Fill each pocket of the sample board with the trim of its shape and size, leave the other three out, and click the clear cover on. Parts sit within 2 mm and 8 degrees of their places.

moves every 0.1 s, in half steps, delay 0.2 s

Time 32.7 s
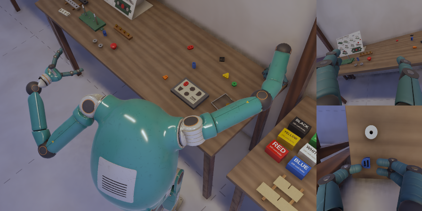C556 R617856518500600500426500567030t500475630i512523631m488523631e581803453 L355809534563507577571535439126t500575645i512426647m488426647e331847429

hold
R506506499
R511514497
R511520497
R507520500
R504514500
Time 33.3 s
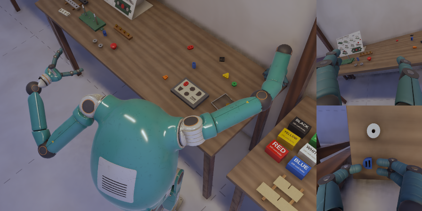C556 R618858517500600500426500567030t500475630i512523631m488523631e581803453 L355809534563507577571535439126t500575645i512426647m488426647e331847429

R500510500
R500506500
R500504500
hold
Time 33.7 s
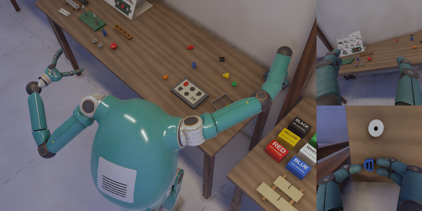C556 R619860517500600500426500567030t500475630i512523631m488523631e581805453 L355809534563507577571535439126t500575645i512426647m488426647e331847429

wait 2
Rt500506500i500495500m500495500
hold
Ri500495500m500495500
Rt500503500i500495500m500495500
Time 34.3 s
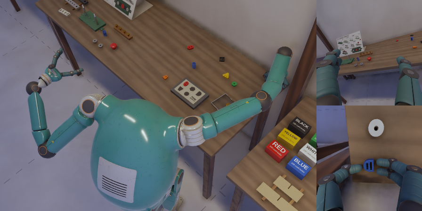C556 R619861517500600500426500567028t500477630i512522631m488522631e581805453 L355809534563507577571535439126t500575645i512426647m488426647e331847429

Ri500495500m500495500
Rt500503500i500495500m500495500
Rt500499499i500500499m500499500
Rt500502498i500499499m500499499
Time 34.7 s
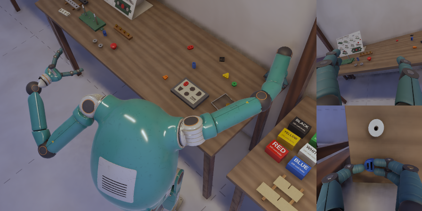C556 R619861517500600500426500567017t500482630i512516631m488516631e581805453 L355809534563507577571535439126t500575645i512426647m488426647e331847429

Rt500503497i500498498m500498498
hold
R500498500t500504498i500496499m500496499
R500494500
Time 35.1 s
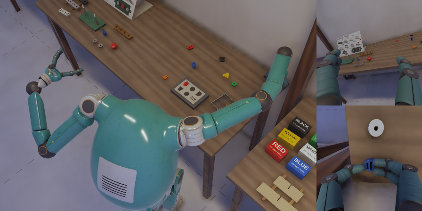C556 R619861517500600500426500567017t500481630i512515630m488515631e581805453 L355809534563507577571535439126t500575645i512426647m488426647e331847429

R498484499
R496472500
R484460499
R466450498
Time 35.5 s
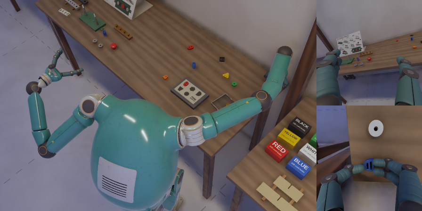C556 R619859517500600500426500567017t500481630i512515631m488515631e581804453 L355809534563507577571535439126t500575645i512426647m488426647e331847429

R441446492500502500500
R415452489e515470453
R395462486500504500500
R385472487
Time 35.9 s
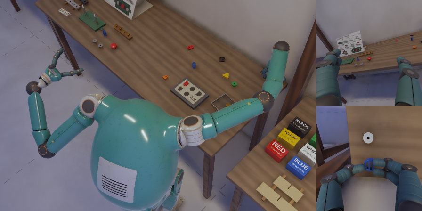C556 R611849517501600500426500568017t500481630i512515631m488515631e582800448 L355809534563507577571535439126t500575645i512426647m488426647e331847429

R381480487501504503500
R379486486
R377492485499504502500
R376496486
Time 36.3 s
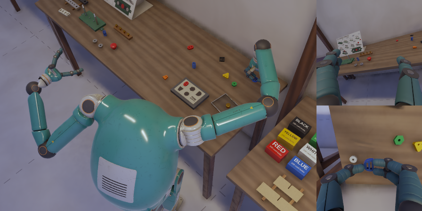C556 R588843514501600500428500570017t500481630i512515631m488515631e584796440 L355809534563507577571535439126t500575645i512426647m488426647e331847429

R375500488499502502500e495492516
R378504487499504502500
R377508485
R376512486501504503500
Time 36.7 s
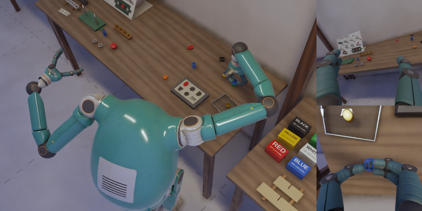C556 R561842510501600500430500571017t500481630i512515631m488515631e584795440 L355809534563507577571535439126t500575645i512426647m488426647e331847429

R383516488
R391520489500502500500
R408526489500502500500
R430532491
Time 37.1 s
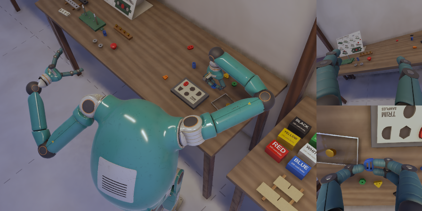C556 R535844507500600500431500573017t500481630i512515631m488515631e582796450 L355809534563507577571535439126t500575645i512426647m488426647e331847429

R452532494499502502500
R473526497
R490516501e497500505
R498510499e501500498
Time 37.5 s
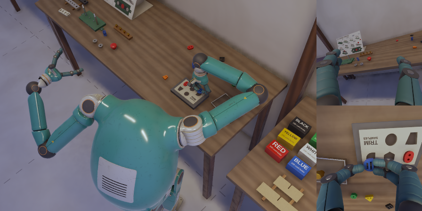C556 R519851505501600500432501574017t500481630i512515631m488515631e577800460 L355809534563507577571535439126t500575645i512426647m488426647e331847429

Re502498497
R500504500
hold
hold
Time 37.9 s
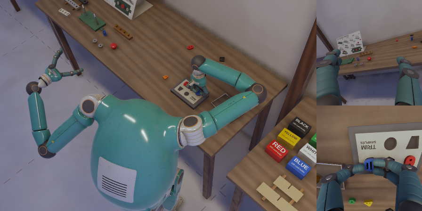C556 R518853505500600499433501574017t500481630i512515631m488515631e577801460 L355809534563507577571535439126t500575645i512426647m488426647e331847429

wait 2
R500504500
R500506500t500504499i500496498m500496497
R500508500
R502506501
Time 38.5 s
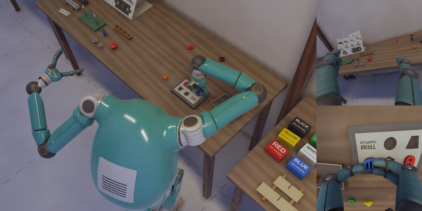C556 R518854505500600500433500574017t500481630i512515631m488515631e577801460 L355809534563507577571535439126t500575645i512426647m488426647e331847429

R502506501
R502504501
R502504501
R502504501
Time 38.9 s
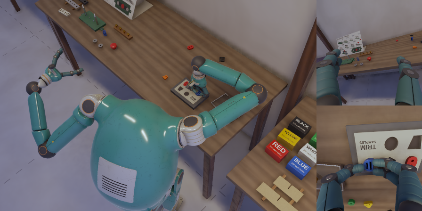C556 R518855505500600500433500574017t500481631i512514631m488514630e577801460 L355809534563507577571535439126t500575645i512426647m488426647e331847429

R502504501
R502504501
hold
R500504500
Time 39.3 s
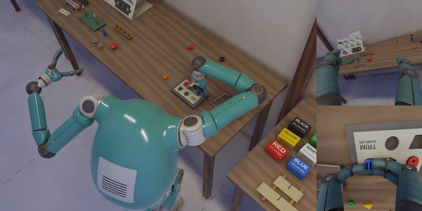C556 R518856506500600500432500574017t500481631i512514631m488514630e577802460 L355809534563507577571535439126t500575645i512426647m488426647e331847429

hold
hold
hold
R498500499t500502499i500499500m500499500
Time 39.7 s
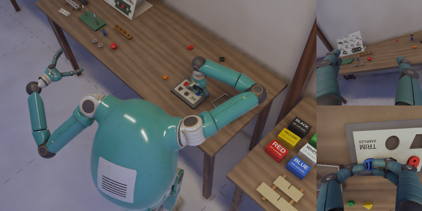C556 R518856506500600500433500574017t500481631i512514631m488514630e577802460 L355809534563507577571535439126t500575645i512426647m488426647e331847429

Rt500500501i500499500m500499500
R500496500t500498500i500502500m500502500
R501492498t500497500i500503500m500503500
R503486499t500495500i500507500m500506500
R507478500t500496499i500507500m500506500
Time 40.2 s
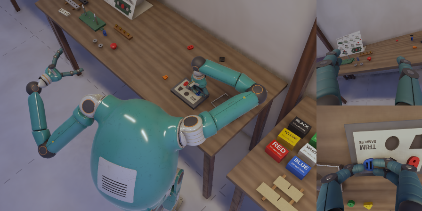C556 R518856506500600500433500574018t500480631i512515631m488515630e577802460 L355809534563507577571535439126t500575645i512426647m488426647e331847429

R521468501502498501500t500498499m500505500
R537462502
R563464502500496500500
R587468500498492499500
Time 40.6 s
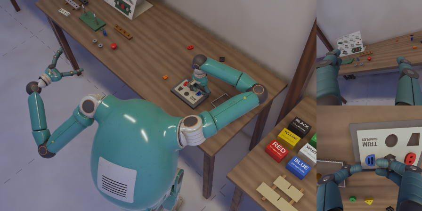C556 R521850506500600500432500573029t500476630i512522631m488521630e579799457 L355809534563507577571535439126t500575645i512426647m488426647e331847429

R606478500498490499500
R618484500500490500500
R622492501500490500500
R622498501500490500500t500501500e511486445
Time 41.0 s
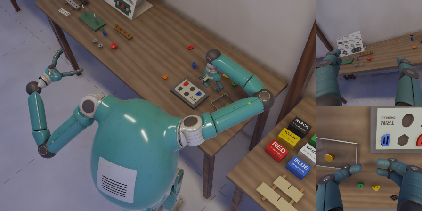C556 R537844506500600500429500570029t500476630i512523631m488522630e582796447 L355809534563507577571535439126t500575645i512426647m488426647e331847429

R622504501500490500500
R622506501501490498500
R620514500501490498500
R618518500501490498500
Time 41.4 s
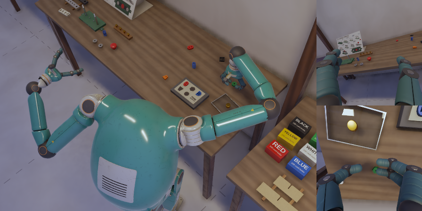C556 R567844506499600500423499564029t500477630i512523631m488522630e585794433 L355809534563507577571535439126t500575645i512426647m488426647e331847429

R612524502501490498500
R600528502498492499500
R580532500498492499500
R558532501501494498500
